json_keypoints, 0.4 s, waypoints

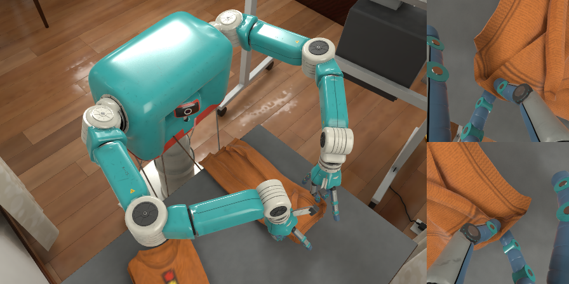R 583 -112 854, 20 19 -96, 4 -98 -19, 0, tips 0 -5 124, 75 0 122, 0 8 125, -82 0 119. L 600 39 857, 16 -24 -96, -44 -88 14, 0, tips 0 3 124, 81 0 120, 0 -9 126, -75 0 122. Base. Camera 703 -545 1841, -39 44 -81, 75 66 0
{"right": {"points": [559.1, -134.8, 969.1, 582.9, -102.0, 855.7, 583.8, -121.8, 852.0], "thumb": [0.0, -5.1, 124.3], "index": [74.9, 0.0, 121.7], "middle": [0.0, 8.4, 125.5], "ring": [-82.0, 0.0, 118.7]}, "left": {"points": [581.0, 66.8, 972.1, 595.3, 29.7, 858.4, 604.2, 47.4, 855.6], "thumb": [0.0, 3.1, 124.3], "index": [80.6, 0.0, 120.2], "middle": [0.0, -9.0, 126.1], "ring": [-75.0, 0.0, 122.2]}, "base": [0.0, 0.0, 0.000]}

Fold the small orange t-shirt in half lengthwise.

{"right": {"points": [515.4, -130.8, 989.2, 555.6, -100.3, 879.8, 556.7, -120.0, 876.6], "thumb": [0.0, 14.9, 111.4], "index": [75.0, 0.0, 121.6], "middle": [0.0, -19.6, 105.1], "ring": [-75.4, 0.0, 121.8]}, "left": {"points": [540.4, 74.5, 992.2, 571.8, 34.9, 882.9, 580.6, 52.8, 880.8], "thumb": [0.0, -15.8, 111.2], "index": [84.6, 0.0, 117.2], "middle": [0.0, 20.5, 104.9], "ring": [-74.9, 0.0, 122.3]}}
